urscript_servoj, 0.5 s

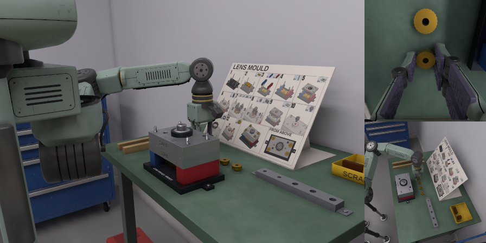R joints -72 103 79 114 73 95 50, 647 100 872, 0 0 -100, -100 5 0, 27. Torso joints 569. Base. Camera 76 -605 1188, 56 79 -24, 81 -58 -4
servoj([-1.2602, 1.8012, 1.3707, 1.9839, 1.2767, 1.6609, 0.8655])
rq_move(199)
set_torso([0.569])
set_base([0.000, 0.000, 0.0000])

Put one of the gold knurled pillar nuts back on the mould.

rq_move(216)
set_base([0.000, 0.000, 0.0001])
